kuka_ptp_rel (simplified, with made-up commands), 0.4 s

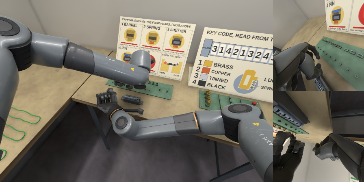R joints 64 25 -95 99 -37 -52 -42, 529 191 917, 81 37 45, 16 61 -78, 0, tips 38 63 102, 25 42 64, 6 40 65, -13 37 59. L joints 99 44 -105 104 74 -88 139, 596 114 863, -1 0 -100, -52 -86 0, 6, tips 17 -31 108, 25 -62 109, 6 -44 75, -13 -40 67. Torso joints 566. Base. Head 6 46. Camera 130 8 1322, 69 7 -72, 10 -99 0

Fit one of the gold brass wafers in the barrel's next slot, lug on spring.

R: PTP_REL {A1 0.02, A2 0.01, A3 0.02, A4 0.02, A5 0.05, A6 0.01, A7 -0.03}
L: PTP_REL {A1 -1.15, A2 5.64, A3 -3.12, A4 -1.15, A5 -10.89, A6 16.26, A7 -21.51}
L: GRIP(6.1)
